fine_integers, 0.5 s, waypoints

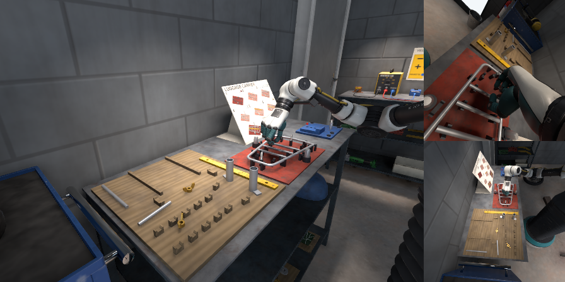R 483 -408 72, 6 -4 -100, 53 85 0, 7, tips 18 31 106, 18 64 108, 6 43 74, -10 41 66, -22 39 59. Base. Camera 533 416 393, 22 -91 -36, -97 -23 -2
48297,-40846,7174,8448,29546,-316,739,1758,3109,10600,1762,6359,10815,646,4338,7391,-981,4055,6634,-2153,3874,5941,0,0,0

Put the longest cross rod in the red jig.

48013,-41007,7422,8448,29569,-299,828,1761,3101,10601,1758,6329,10811,644,4377,7338,-983,4059,6651,-2137,3911,5922,736,393,-1
